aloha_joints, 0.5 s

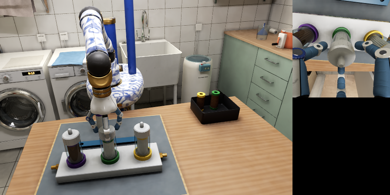R joints 8 42 16 71 -12 68 -57, 625 7 1032, 1 -1 -100, 42 91 0, 67, tips 0 -41 146, 36 20 146, -36 21 146. Torso joints 582. Base. Camera 1278 70 1507, -88 11 -47, 13 99 -2
[0.147, 0.734, 0.279, 1.241, -0.208, 1.183, -0.996, 0.47, 0.000, -0.041, 0.146, 0.036, 0.020, 0.146, -0.036, 0.021, 0.146, 0.582, 0.000, 0.000, 0.000]

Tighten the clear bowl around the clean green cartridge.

[0.277, 0.774, 0.513, 1.238, -0.381, 1.216, -2.018, 0.47, 0.000, -0.042, 0.146, 0.036, 0.020, 0.146, -0.036, 0.020, 0.146, 0.582, 0.000, 0.000, 0.000]
